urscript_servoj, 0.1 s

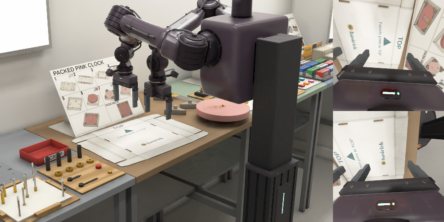R joints 105 -8 -110 93 -68 13 99, 378 112 137, 0 -1 -100, -100 -4 0, 110. L joints 106 15 -125 75 -63 23 63, 577 119 137, 0 -1 -100, 100 4 0, 110. Torso joints 817. Base. Camera -1009 1344 802, 69 -64 -33, -68 -74 1
servoj([1.8245, -0.1318, -1.9190, 1.6254, -1.1791, 0.2241, 1.7192]) # right
rq_move(0) # right
servoj([1.8539, 0.2552, -2.1849, 1.3013, -1.1082, 0.3974, 1.0953]) # left
rq_move(0) # left
set_torso([0.817])
set_base([0.000, 0.000, 0.0000])

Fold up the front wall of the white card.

servoj([1.8241, -0.1294, -1.9197, 1.6252, -1.1779, 0.2236, 1.7178]) # right
servoj([1.8534, 0.2507, -2.1855, 1.2981, -1.1087, 0.3983, 1.0944]) # left
set_base([-0.001, -0.001, -0.0030])
